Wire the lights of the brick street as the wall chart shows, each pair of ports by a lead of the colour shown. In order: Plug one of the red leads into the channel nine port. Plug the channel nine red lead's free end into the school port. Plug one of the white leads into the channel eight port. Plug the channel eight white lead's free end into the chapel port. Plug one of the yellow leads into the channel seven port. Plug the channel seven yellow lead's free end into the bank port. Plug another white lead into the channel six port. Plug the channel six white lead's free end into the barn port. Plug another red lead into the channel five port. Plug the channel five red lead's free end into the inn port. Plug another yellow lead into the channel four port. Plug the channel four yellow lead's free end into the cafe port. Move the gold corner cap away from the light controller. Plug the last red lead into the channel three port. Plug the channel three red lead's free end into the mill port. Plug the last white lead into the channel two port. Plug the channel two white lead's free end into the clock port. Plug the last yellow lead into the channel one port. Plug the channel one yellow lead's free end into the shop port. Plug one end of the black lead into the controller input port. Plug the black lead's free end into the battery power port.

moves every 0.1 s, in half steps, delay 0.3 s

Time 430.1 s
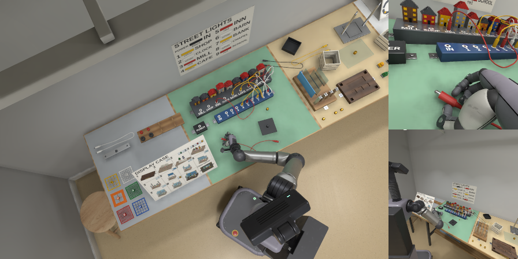C574 R504924353444581517528499596008t515525590i515554591m505536562r491534555e594875310

Rt500501500i501495500
Rt500502499i500496498
Rt501512494i502488492m500500498r500500498
Rt502519488i504481486m500500497
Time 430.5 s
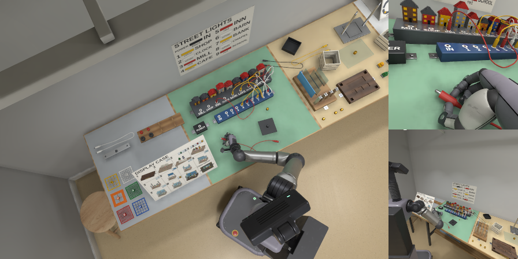C574 R504924353444581517528499596003t515528590i515549592m505536562r491534555e594875310

Rt503521487i504481486r500500497
Rm500500497
R496496496r500500498
R498486496m500500497r500500498
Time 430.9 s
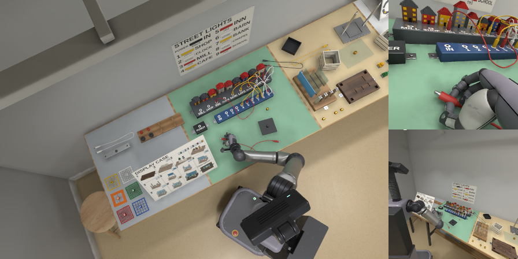C574 R504924353444581517528499596000t514529589i516546590m505537560r491534553e594875310

R498466498i504481487r500500498
R500450500t503517491i503484490m500500497r500500498
R498450498t502512494i502488493r500501498
R498460498t502509496i502490495m500500498r500501498
